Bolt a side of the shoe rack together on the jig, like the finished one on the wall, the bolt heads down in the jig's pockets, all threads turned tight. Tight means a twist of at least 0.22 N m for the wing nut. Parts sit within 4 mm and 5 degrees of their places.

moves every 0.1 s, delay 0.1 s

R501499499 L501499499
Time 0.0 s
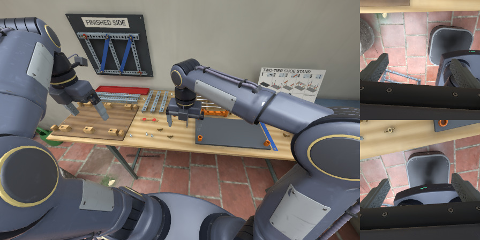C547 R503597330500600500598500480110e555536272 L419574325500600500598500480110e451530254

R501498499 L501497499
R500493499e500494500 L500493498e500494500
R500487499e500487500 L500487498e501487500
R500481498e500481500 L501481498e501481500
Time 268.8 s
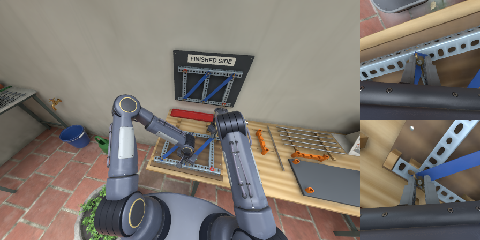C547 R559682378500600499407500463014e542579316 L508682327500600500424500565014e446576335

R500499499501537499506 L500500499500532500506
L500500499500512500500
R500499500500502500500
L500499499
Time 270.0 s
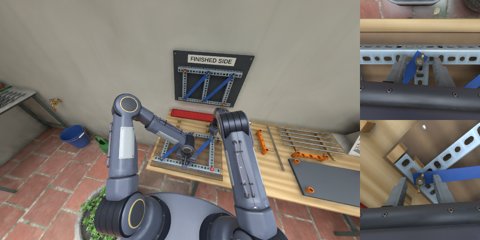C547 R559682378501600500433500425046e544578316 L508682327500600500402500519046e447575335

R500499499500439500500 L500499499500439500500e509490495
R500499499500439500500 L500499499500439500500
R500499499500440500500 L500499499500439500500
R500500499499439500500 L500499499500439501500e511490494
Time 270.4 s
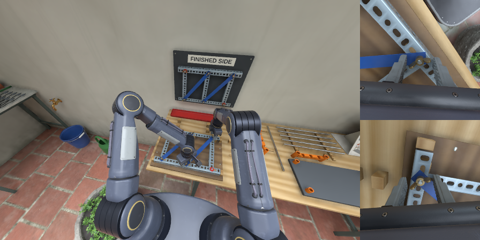C547 R559682378501600500506500400046e551576315 L508683327501600500417500444046e451570332

R500499499499439500500 L500499499500439500500
R500499499500439500500 L500500499500439500500
R500499499500439501500 L500500499500439500500
R500500499500440500500 L500499500500439500500e513491492
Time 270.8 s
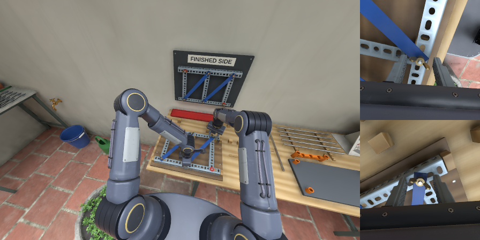C547 R559683378500600500588500453046e559576315 L508683327500600500504500400046e456565329

R500499499500440500500 L500499499500439500500
R499499499500440500500 L500499499500440500500
R500499499500438500500 L500499499500439500500
R500499499500439500500 L500500499500439500500
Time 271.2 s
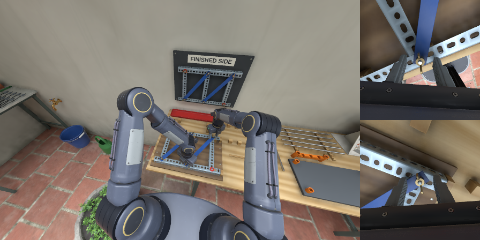C547 R559683378500600500592500539046e566577314 L508682327500600500581500441046e462560324

R500499499500439500500 L499500499500439500500e516492489
R500500499500439500500 L499499499500439500500
R500500499500440500500 L500499499500440500500
R499499499500440500500 L500499499500440500500
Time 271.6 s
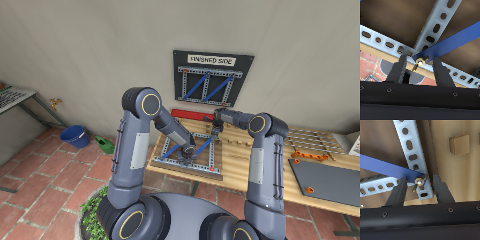C547 R559683378500600500526500597046e573580314 L508682327500600500596500528046e470556319

R499499499500440500500 L500500499500441500500
R500499499500439500500 L499500499500439500500e517496488
R500499499500439500500 L499499499500439500500
R499499499500439500460 L499499499500439500460
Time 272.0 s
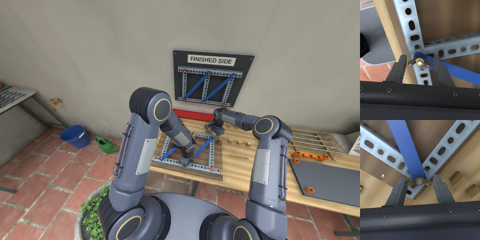C547 R560682378500600500441500581046e579583313 L508682327500600500538500592046e478553312

R499500499500440500460 L500500499500441500460
R500500499500444500460 L500500499500445500460e528499479
R500500499500465500461 L500499499501465500462
R499499499500487500500 L500499499501487500500
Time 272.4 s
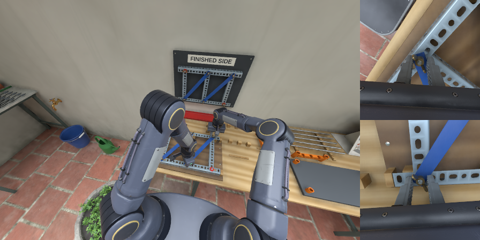C547 R559682378500600500401500511018e583587313 L508682327500600500458500591016e487551305

hold
hold
hold
hold
R500499499501525500500 L499499499500525500500
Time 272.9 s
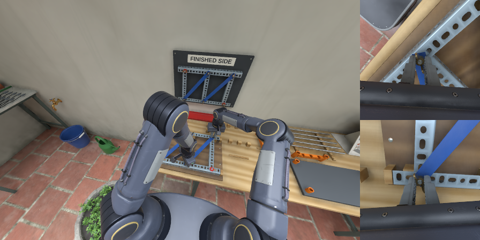C547 R559682378500600499400500506014e584587313 L508682327500600500454500589014e489551303

R500499499501550500500 L499500499500550500500
R500499499500560500500 L499500499500560500500
R499499499500560499500 L499500499500560500500
R499499499500560499500 L499500499500560500500
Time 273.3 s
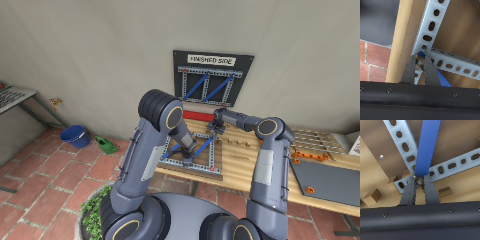C547 R559682378500600500420500560014e581585313 L508682327500600500510500599014e485551307

R499499499500561500500 L499500500500561500500
R499499499500561500500 L499500500500561500500e479506518
R499499500500562500500 L499500500500562500500
R499499500500560500500 L499500500500560500500
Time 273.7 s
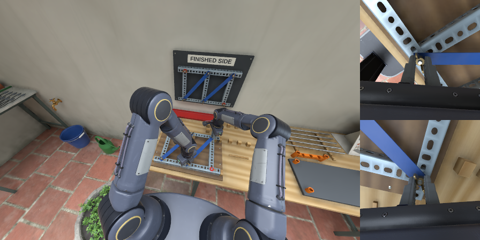C547 R559683378500600500497500600014e575581314 L508682327500600500585500553014e477553313

R500499500500562499500 L499500500500561500500
R500499500501561499500 L500500500500560500500
R500499500501560499500 L500500500500560500500e480511516
R500499500501561500500 L500500500501561500500
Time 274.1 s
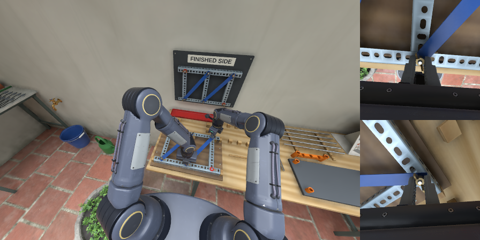C547 R559683378500600499576500565014e569579314 L508682327500600500595500468014e469556319

R500499500500562500500 L500500500501561499500
R500499500500561500500 L500500499500560500500
R500499500500561499500 L500500499500561500500
R500499500501560499500 L500500499500560500500e483514513
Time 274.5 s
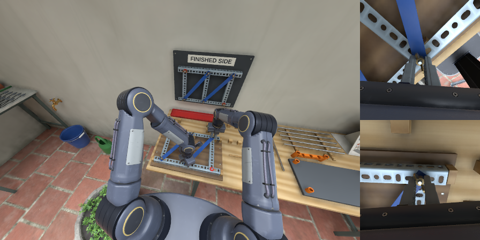C547 R559683378500600499598500480014e562577315 L508682327500600500534500406014e461561325

R500499500501561499500e486500501 L500500499500561500500
R501499500501561499500 L500500499500560500500
R501499500501560500500 L500500499500560500500
R501499500501562500500 L500500499500562499500
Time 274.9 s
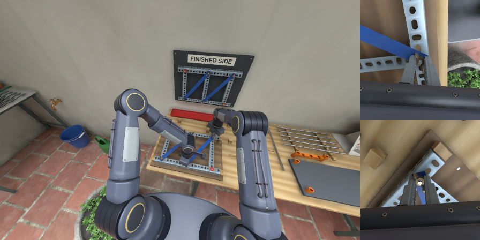C547 R559682378500600500547500412014e556576315 L508682327500600500449500414014e455566330

R501499500500560499500 L500500499500560499500
R501499499500561499500 L500500499500561500500
R501499499500561499500 L500500499501561500500
R501499499501561500500 L500500499501561500500e489514508
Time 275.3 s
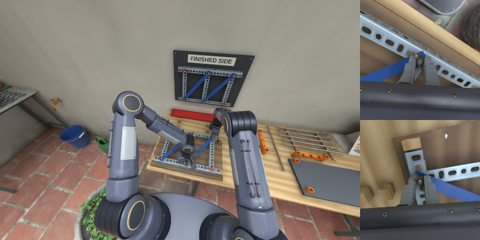C547 R559683378500600500459500409014e548577315 L508682327500600500401500487014e450571333

R501499499501560499500 L499500499500561500500
R500499499500562499500 L499500499500562500500
R500499499500557500510 L499500499500557500510
R500499499500536500506 L499500499500536500506
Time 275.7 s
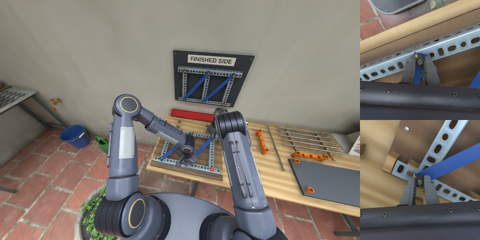C547 R559683378500600500403500475014e541579316 L508683327500600500428500570014e446576335

L499500499500513500500
R500499499500502499500 L500499499
hold
R500500498500500500500
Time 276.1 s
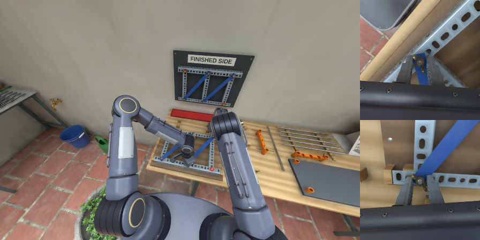C547 R559683378500600500400500506024e538580316 L508683327501600500454500589023e445577336

R500500498500496500526 L500500499500496500526
R500500499500475500500 L500500499500475500500
R500499499500452500500 L500499499500452500500e506494497
R501499499500441501500 L501499499500441500500
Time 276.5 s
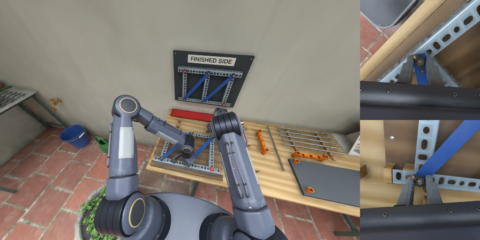C547 R559683378501600500400501492020e539580316 L508683327501600500442500581028e446576335

R500499499500439501500 L500499499500439500500
R500499499500439500500 L500499499500439500500e510491495
R500499499500440500500 L500499499500439500500
R500499499500440500500 L500500499500440500500
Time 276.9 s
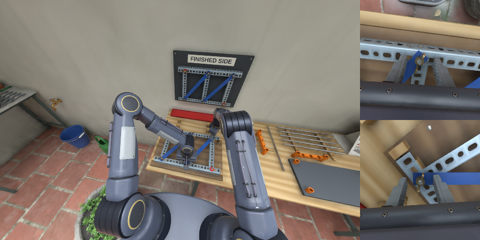C547 R559683378500600500443500418046e547577316 L508683327501600500400501506046e449572333

R500499499500440500500 L500500499500440500500e510491495
R500499499500440500500 L500499499500440500500
R500500499500439500500 L500499499500438500500
R500499499500440500500 L500499499499439500500
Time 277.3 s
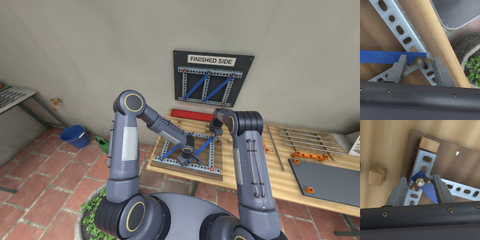C547 R559683378500600500517500402046e554576315 L508683327500600500425501434046e454567330

R500499499500439500500 L500499499499439500500
R500499499500439500500 L500500499500440500500
R500499499500439500500 L500500499500439500500e515491491
R500499499499439500500 L500499499500439500500
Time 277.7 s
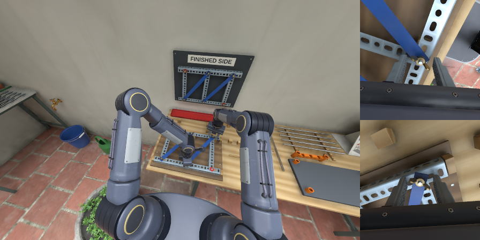C547 R559683378500600500593500463046e562577315 L508683327500600500516500401046e460562326

R500499499499439500500 L500499499500439500500
R500499499500440500500 L500499499500440500500
R500499499500440500500 L499499498500440500500
R499499498500439500500 L499500499500439500500e516493489
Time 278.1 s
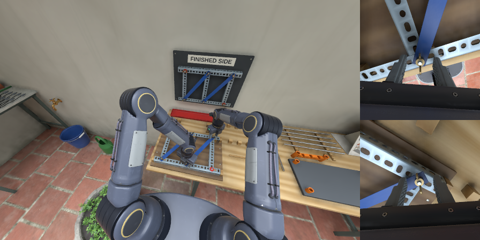C547 R559683378500600500587500549046e569579314 L508683327500600500587500451046e467557321

R499500499500440500500 L500500499500440500500
R500500499500440500500 L500500499500440500500
R500499499500440500500 L500499499500440500500
R500499499500438500500 L500499499500438500500
